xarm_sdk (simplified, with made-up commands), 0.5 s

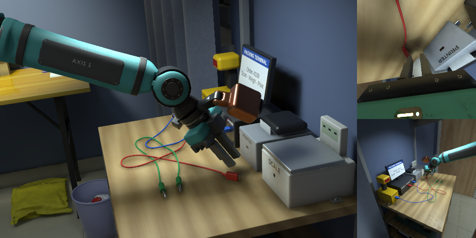R 828 -181 868, 54 -20 -82, 69 67 28, 20. Camera 500 -1044 1338, 22 90 -37, 96 -27 -9
arm.set_servo_cartesian([827.7, -180.5, 868.4, 161.1, 30.1, 124.7])
arm.set_gripper_position(152)

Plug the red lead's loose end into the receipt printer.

arm.set_servo_cartesian([826.6, -182.8, 854.4, 161.0, 30.1, 124.6])
